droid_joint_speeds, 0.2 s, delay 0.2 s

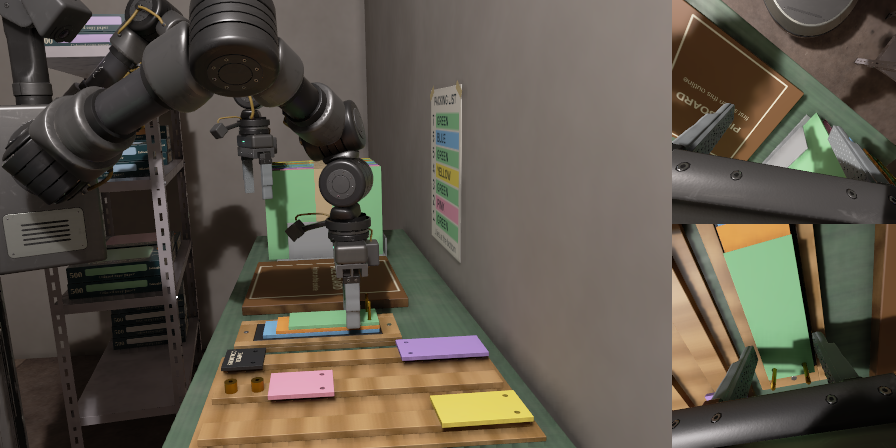R joints -50 128 30 110 -58 14 163, 464 -451 40, 0 0 -100, 41 91 0, 65. L joints 142 -13 -129 96 -31 45 -155, 455 -48 192, 0 0 -100, 0 100 0, 110. Torso joints 611. Base. Camera 87 -1175 349, 43 88 -20, 89 -45 -4

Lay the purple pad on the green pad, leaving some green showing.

[0.08, 0.01, 0.01, 0.01, -0.05, 0.06, 0.01, 0.38, 0.00, 0.00, 0.00, 0.01, 0.00, -0.01, 0.00, 0.00, 0.000, 0.000, 0.000, 0.00]
